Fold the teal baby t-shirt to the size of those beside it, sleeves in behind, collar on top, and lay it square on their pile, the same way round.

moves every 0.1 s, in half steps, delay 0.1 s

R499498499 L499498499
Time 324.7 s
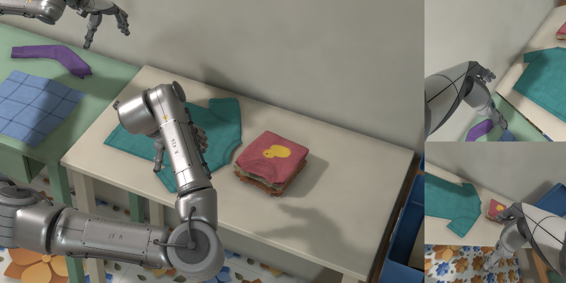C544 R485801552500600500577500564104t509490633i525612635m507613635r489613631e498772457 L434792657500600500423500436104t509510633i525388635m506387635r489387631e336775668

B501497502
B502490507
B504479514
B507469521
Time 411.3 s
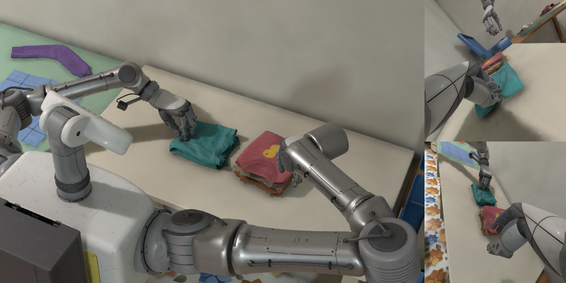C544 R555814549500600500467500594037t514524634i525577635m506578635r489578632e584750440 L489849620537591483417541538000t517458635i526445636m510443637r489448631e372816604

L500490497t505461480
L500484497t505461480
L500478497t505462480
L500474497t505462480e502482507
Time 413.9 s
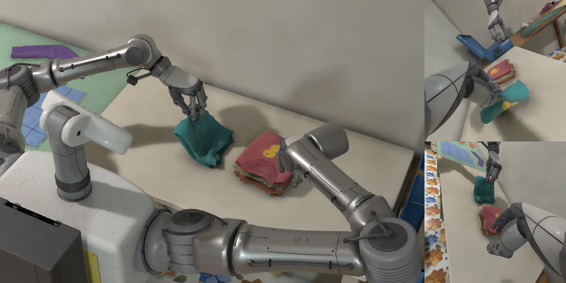C544 R555814549500600500467500594037t514524634i525577635m506578635r489578632e584750440 L495827617528595487414531540000t517458635i526444636m510443637r489449631e378800611

L504486496502500504500t505462480
L505484494502500504500t505462480
L505482494503500506500t505461480
L507480495503500506500t505461480
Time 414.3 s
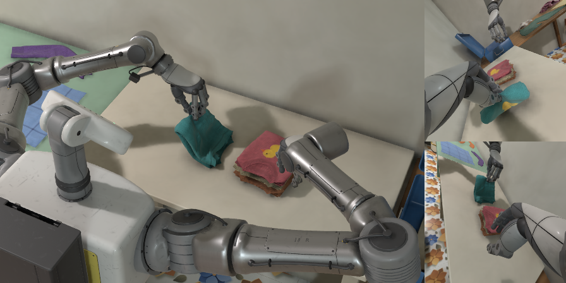C544 R555814549500600500467500594037t514524634i525577635m506578635r489578632e584750440 L496825616525596488413527540000t517458635i526445636m510443637r489449631e380797612

L507478495503500506500t505462480
L508476494503500506500t505462480e516472506
L507476493505500507500t505462480e519472506
L508474494505500507500t505462480e524474506
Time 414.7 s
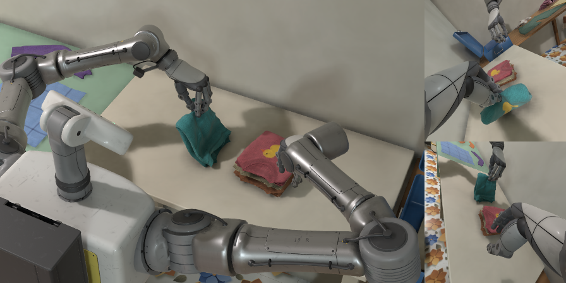C544 R555814549500600500467500594037t514524634i525577635m506578635r489578632e584750440 L498820615520598491411521541000t517458635i526445636m510443637r489449631e383792613

L510472493503500508500t505462480
L510472493503500508500t505462480
L509470490505498510500t505462480
L509470490505496510500t505462480
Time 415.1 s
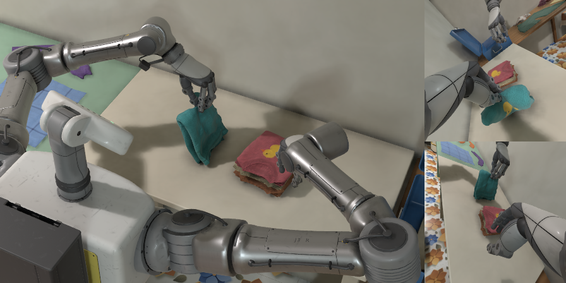C544 R555814549500600500467500594037t514524634i525577635m506578635r489578632e584750440 L501814614513599494410514540000t517458635i526445636m510443637r489449631e388786614

L509466490505494510500t505462480
L508464488505490510500t505462480
L505462486505488510500t505462480
L505462483505486510500t505462480
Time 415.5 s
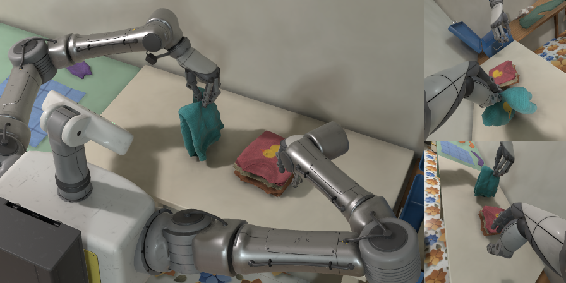C544 R555814549500600500467500594037t514524634i525577635m506578635r489578632e584750440 L502808612507600497407507535000t517458635i526445636m510443637r489449631e392779614

L505466483505486510500t505462480
L503472481503486508500t505462480
L503478481502482507500t505462480
L502482480502476504500t505462480
